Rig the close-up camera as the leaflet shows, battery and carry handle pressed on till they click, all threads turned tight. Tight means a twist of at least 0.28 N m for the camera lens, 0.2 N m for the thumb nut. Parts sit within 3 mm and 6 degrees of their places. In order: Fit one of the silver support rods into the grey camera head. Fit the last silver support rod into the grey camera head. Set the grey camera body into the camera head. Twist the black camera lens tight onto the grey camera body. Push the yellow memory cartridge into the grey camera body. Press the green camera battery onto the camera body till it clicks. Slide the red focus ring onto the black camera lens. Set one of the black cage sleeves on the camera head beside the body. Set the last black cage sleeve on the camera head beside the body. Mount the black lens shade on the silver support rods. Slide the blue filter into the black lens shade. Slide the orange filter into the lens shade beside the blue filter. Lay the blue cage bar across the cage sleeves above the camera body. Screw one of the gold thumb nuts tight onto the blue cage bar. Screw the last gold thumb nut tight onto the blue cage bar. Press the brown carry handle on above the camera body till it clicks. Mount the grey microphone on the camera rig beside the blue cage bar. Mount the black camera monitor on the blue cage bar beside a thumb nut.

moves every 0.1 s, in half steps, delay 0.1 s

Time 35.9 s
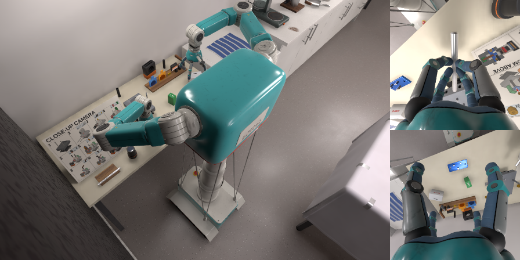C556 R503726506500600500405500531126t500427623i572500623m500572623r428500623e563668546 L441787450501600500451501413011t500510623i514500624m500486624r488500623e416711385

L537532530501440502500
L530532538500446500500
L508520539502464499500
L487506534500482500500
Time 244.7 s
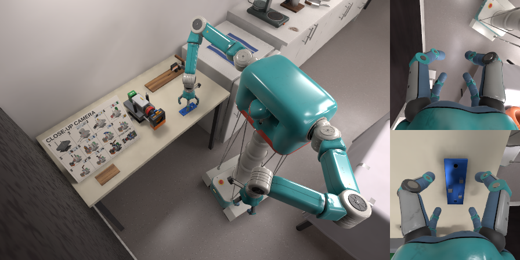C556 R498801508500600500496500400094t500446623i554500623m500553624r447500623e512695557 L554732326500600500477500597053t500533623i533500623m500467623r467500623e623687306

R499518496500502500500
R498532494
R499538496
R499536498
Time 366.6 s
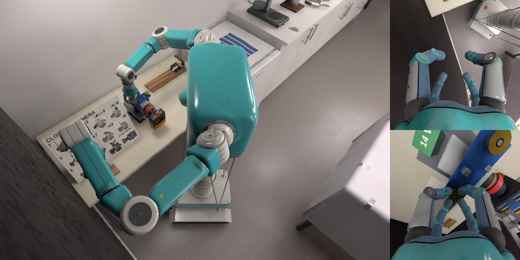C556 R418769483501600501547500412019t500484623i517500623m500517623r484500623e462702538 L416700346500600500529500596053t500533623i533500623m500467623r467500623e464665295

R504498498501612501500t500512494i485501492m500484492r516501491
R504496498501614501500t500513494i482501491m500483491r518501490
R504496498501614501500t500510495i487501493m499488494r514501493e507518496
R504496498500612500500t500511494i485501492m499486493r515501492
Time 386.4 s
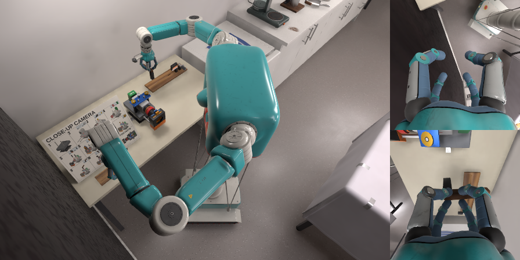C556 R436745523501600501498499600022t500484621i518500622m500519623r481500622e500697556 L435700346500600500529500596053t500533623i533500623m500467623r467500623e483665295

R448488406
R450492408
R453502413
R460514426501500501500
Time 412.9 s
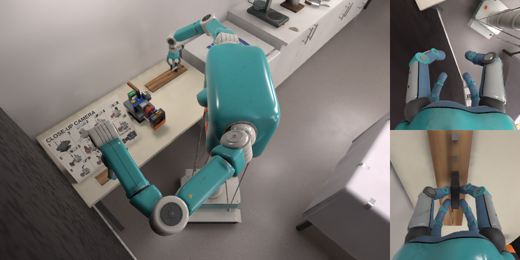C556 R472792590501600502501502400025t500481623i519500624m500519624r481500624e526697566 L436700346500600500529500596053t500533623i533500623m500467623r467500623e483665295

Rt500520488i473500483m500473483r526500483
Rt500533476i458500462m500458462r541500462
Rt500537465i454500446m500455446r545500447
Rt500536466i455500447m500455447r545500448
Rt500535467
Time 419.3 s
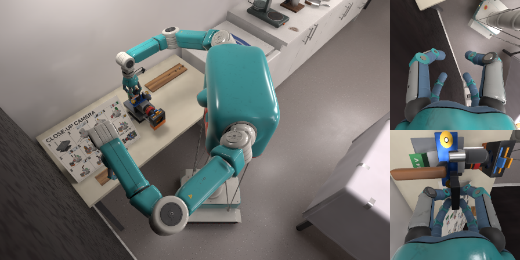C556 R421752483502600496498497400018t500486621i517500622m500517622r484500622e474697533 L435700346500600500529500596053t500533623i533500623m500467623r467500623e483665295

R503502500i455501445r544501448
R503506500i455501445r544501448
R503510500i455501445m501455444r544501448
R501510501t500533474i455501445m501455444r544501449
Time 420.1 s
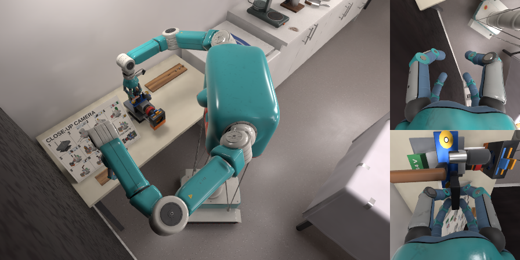C556 R421754483502600496498497400018t500485621i517500622m500517622r484500622e475699532 L435700346500600500529500596053t500533623i533500623m500467623r467500623e483665295

Ri455501445m501455444r544502449
Ri455501445m501455444r544502449
Rt500524484i459502460m501459459r539502463
Rt500498497i483501487m501482486r515501488
Rt500479498i511500498m500511498r489500498
Rt500480497m500511498
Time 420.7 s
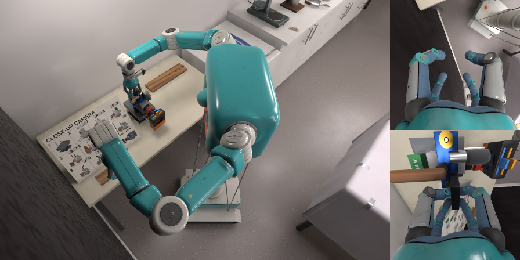C556 R421754483502600497498497400021t500482621i517500621m500517621r483500621e475699532 L435700346500600500529500596053t500533623i533500623m500467623r467500623e483665295

Rt500478498i512500499m500512499r489500498
Rt500499501i509500501m500511501r489500500
Rt500508504i503500503m500503503r496500503
R501498499t500511504i500500503m500499503r500500504
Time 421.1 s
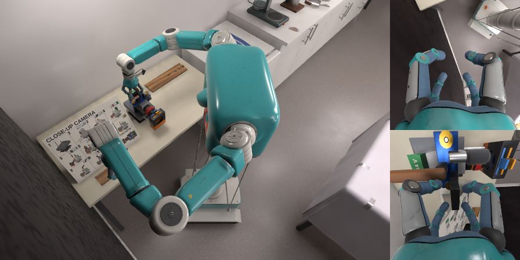C556 R421754483502600497498497400053t500464620i528500620m500530620r471500619e475698532 L435700346500600500529500596053t500533623i533500623m500467623r467500623e483665295

Rt500512503i498500502m500496502r503500503
Rt500505501r503500501
Rt500501500i498500501
hold
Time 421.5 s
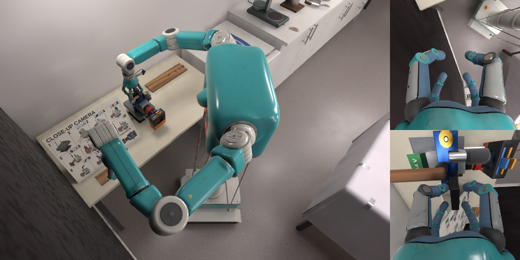C556 R421754483502600497498497400039t500476624i528500623m500528623r472500623e475699532 L435700346500600500529500596053t500533623i533500623m500467623r467500623e483665295

hold
R501476501t500499500
R503456503
R510442501
R523438499501498501500
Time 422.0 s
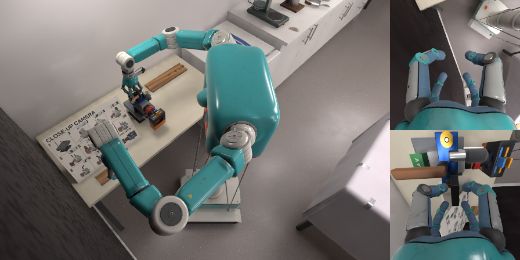C556 R421749483502600496498497400040t500474623i526500623m500527623r473500623e474695533 L435700346500600500529500596053t500533623i533500623m500467623r467500623e483665295

R544436495504498501500
R562438493506500503500
R563450491504500504500
R551462493
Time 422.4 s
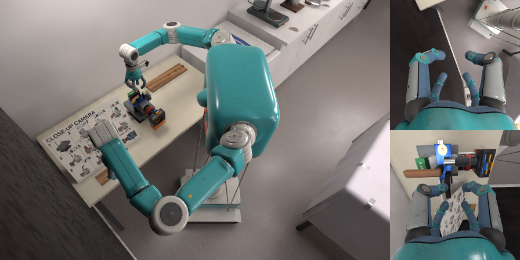C556 R429737482501600499498499400040t500474623i526500623m500527623r473500623e476692537 L435700346500600500529500596053t500533623i533500623m500467623r467500623e483665295

R528480497
R510492498501500499500
hold
hold
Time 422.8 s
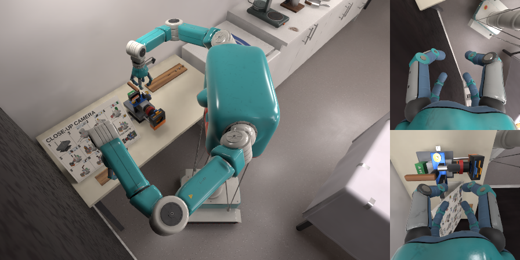C556 R436733481500600500498500400040t500474623i526500623m500527623r473500623e477690540 L435700346500600500529500596053t500533623i533500623m500467623r467500623e483665295

hold
hold
hold
hold
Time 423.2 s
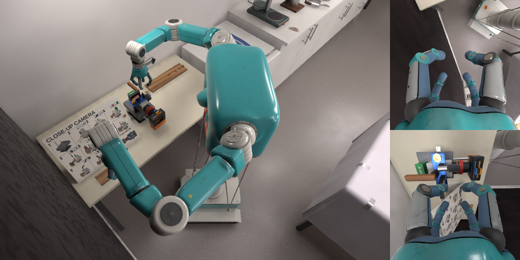C556 R436733481500600500498500400040t500474623i526500623m500527623r473500623e477690540 L435700346500600500529500596053t500533623i533500623m500467623r467500623e483665295

hold
hold
hold
hold
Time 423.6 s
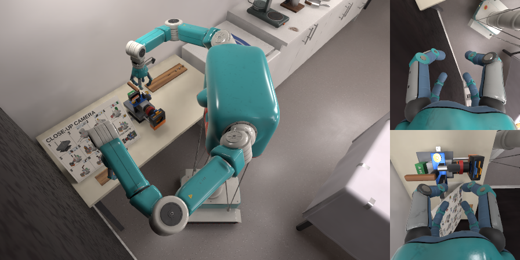C556 R436733481500600500498500400040t500474623i526500623m500527623r473500623e477690540 L435700346500600500529500596053t500533623i533500623m500467623r467500623e483665295

done
